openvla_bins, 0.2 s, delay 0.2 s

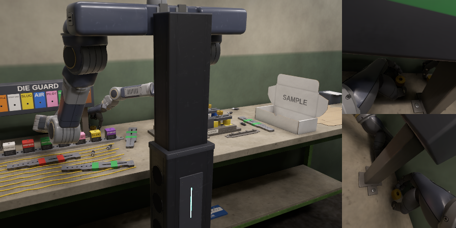R -399 63 1607, -16 89 43, -96 -25 16, 42, tips 14 18 124, 24 75 126, 6 75 125, -10 40 66, -22 39 60. L -506 81 1546, 48 47 74, 63 40 -66, 41, tips 16 -19 124, 24 -75 125, 6 -75 125, -10 -40 66, -21 -39 60. Base. Camera 518, 1 -96 -27

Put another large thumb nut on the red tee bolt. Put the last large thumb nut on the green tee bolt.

128 128 128 128 128 128 78 128 128 128 128 127 128 128 126 128 128 128 128 128 128 128 127 128 128 128 128 128 76 128 127 128 128 130 128 128 130 128 128 128 128 128 128 128 128 128 128
